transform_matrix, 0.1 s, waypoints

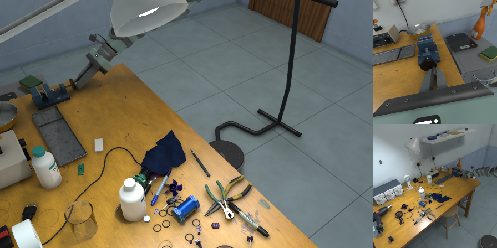R 516 25 20, 82 0 -57, 1 -100 2, 12. Base. Camera 754 1118 749, -42 -61 -67, -83 56 1
matrix: 0.573 0.007 0.820 0.516 0.017 -1.000 -0.003 0.025 0.820 0.015 -0.573 0.020; gripper: 0.012
base: 0.000 0.000 0.000

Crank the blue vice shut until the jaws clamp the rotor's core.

matrix: 0.573 0.010 0.819 0.516 0.018 -1.000 0.000 0.027 0.819 0.015 -0.573 0.019; gripper: 0.020
base: 0.000 0.000 0.001
